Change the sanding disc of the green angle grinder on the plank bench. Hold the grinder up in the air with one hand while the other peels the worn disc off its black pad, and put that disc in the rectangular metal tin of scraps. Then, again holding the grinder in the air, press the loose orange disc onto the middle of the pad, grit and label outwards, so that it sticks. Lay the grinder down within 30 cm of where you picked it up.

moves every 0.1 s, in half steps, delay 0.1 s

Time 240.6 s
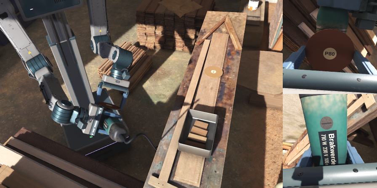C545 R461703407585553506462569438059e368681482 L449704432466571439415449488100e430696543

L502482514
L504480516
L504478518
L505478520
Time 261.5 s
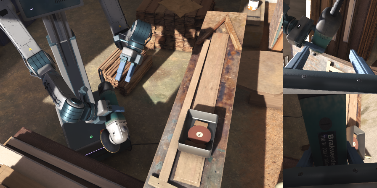C545 R460702422560565546574432500059e376671473 L465681445458570443533571562087e458693545

R495486505493490495500 L431560432483526478500
L442558443490516487500
L456552455
L470540468
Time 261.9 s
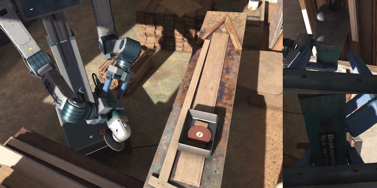C545 R460702423558566548570429511059e377670473 L453692432458570443554570546080e440693536

L479526478
L486514488498500498460
L492504497498500500460
L494498503500500500460
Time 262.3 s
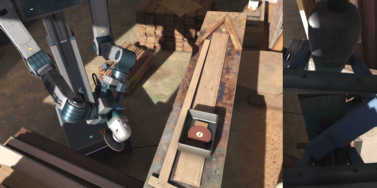C545 R460702423558566548570430511059e377670473 L448698426458571443555570545080e435693534

hold
hold
R494488503 L499494504500500500460
L499494504498500500490
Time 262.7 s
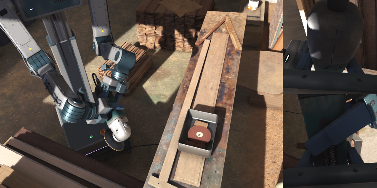C545 R460702423558566548570429511059e377670473 L448699426457571443555570546059e435693534

L499494504498500498490
L499494504500500498490
hold
hold
hold
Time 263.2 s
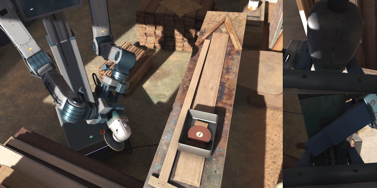C545 R460702423559565548570429511059e377670473 L448699426457571444556570545059e435692534

hold
hold
R497494504500500500500
hold
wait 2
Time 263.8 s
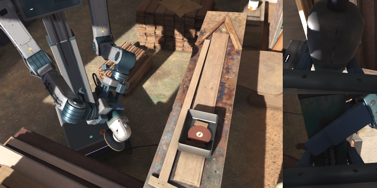C545 R460702423559565548570429511059e377670473 L448699426457571444556569546059e435692534

L496492502
R497494504
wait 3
R497492504500500500525
hold
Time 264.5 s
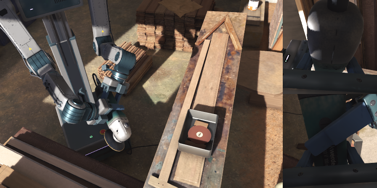C545 R460703423559565548570429510059e377670473 L448700426458571444555569546059e435692534

R497492504
L496490502496500501500
hold
hold
R494496503498500500500
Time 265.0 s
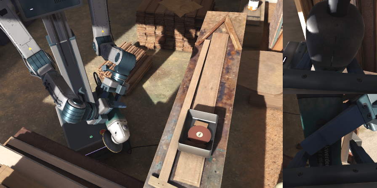C545 R460702423559565548570429510084e377670473 L448701426456572446555569547060e435692533

R485484496496500501500
R474468487496500501505 L501484506494500497500
R454450474 L505486509493498495500
R436438460500500500510 L514490516495496493500
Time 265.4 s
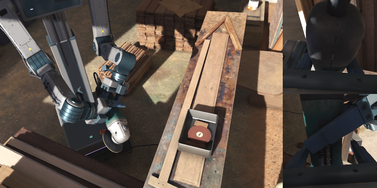C545 R459700422558566547570430511089e376670472 L448700426457571445555569547059e435692533

R413440449 L532498532498492486500
R394450445 L553504550499488478500
R387470450 L578512573500480468500
R392486459502500498500 L596516591501476460500
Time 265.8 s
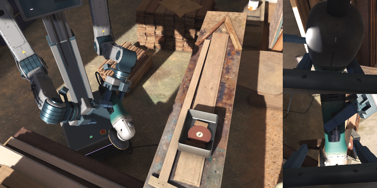C545 R445691413558566547570430511099e368670466 L453702430465575444557565550059e436694537

R412498473 L610520603502474453500
R435502482 L619522608504474451500
R463502493 L623522607506474451500
L625522607506472451500
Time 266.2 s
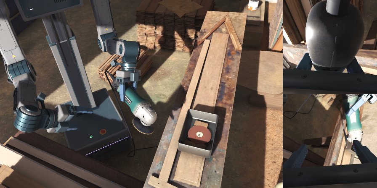C545 R429690406559565548570429511099e357672461 L472707446494582444562547562059e439698553

L626520605506472451500
L628518603506474451500
L630514600506474451500
L630514600506474451500
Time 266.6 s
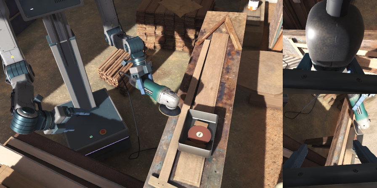C545 R427691406559565548570429511099e356672460 L495714464526583451560526576059e447700570

L625516595506476453500
L618520588507478457500
L604532571503482463500
L589544553502486469500
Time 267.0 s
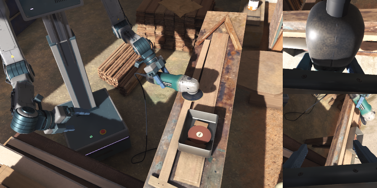C545 R427690406559565548570429511099e356672460 L518719481554575461552507585059e456698585

L571558533501492478500
L557566517
L543564509
L533558506
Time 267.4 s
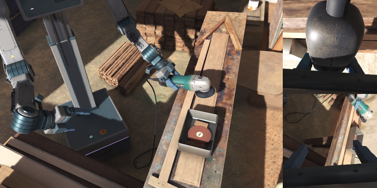C545 R427691406559565548570429511099e356672460 L532731487564569467546500589059e461696589

L521544505
L513530504
L504516503
L498506502
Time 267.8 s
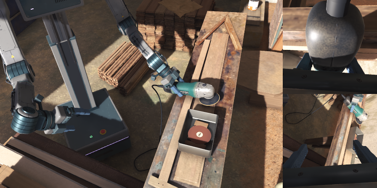C545 R427691406559565548570429511099e356672460 L538743487564569467546499589059e462696587

L494502503
L495502505
L497500504
hold
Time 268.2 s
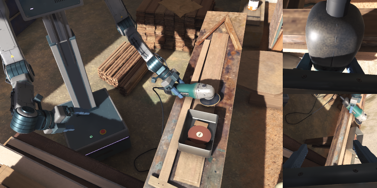C545 R427690406559565548570429511099e356672460 L538745487567566466546499589059e461696587

L497498504
hold
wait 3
R498498498
hold
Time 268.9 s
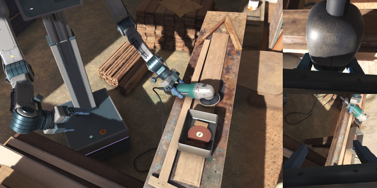C545 R427690406559565548570429511099e356672460 L538745487566566466546499589059e461696587

hold
hold
L498498502502500500523
R498496502
hold
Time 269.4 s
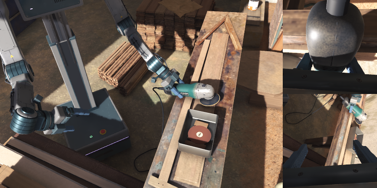C545 R427691405559565548570429511099e356671460 L538745487566567466546499589059e461696587

hold
L498496502
L492488503
L487480506500500500506
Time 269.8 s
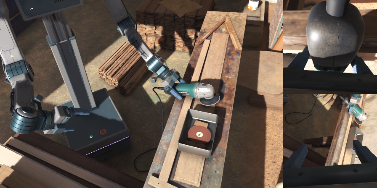C545 R427690405559565548570429511099e356671460 L538745488566567466546499589082e461696587

L477464511
L470450518500500500512
L459428523
L451410526498500500510
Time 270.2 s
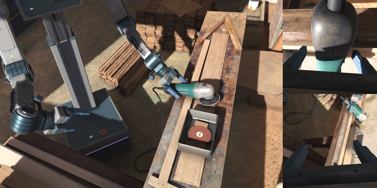C545 R427691405559565548570429511099e356671460 L534740489566567466546499589100e460696590

L445396527
L445386527
L451390526
L457402524
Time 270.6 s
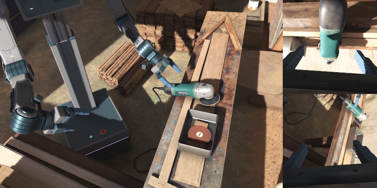C545 R427690406559565548570429511099e356671460 L525723494566567466547499588110e458695598

L468426518
L477448511
L487470508
hold
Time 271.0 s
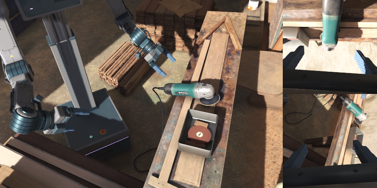C545 R427690405559565548570429511099e356671460 L519709497566567466547499588110e458694600

hold
hold
hold
hold
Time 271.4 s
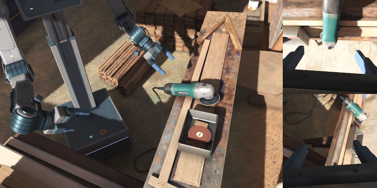C545 R427690405559565548570429511099e356671460 L519707498566567466546499589110e458694601

L498498498
L500498498
L500498498
hold
hold
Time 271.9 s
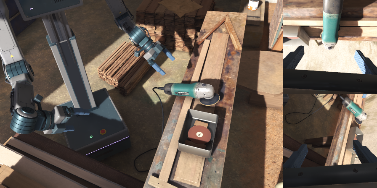C545 R427690405559565548570429511099e356671460 L519707497566567466546499589110e458695600

hold
hold
hold
hold
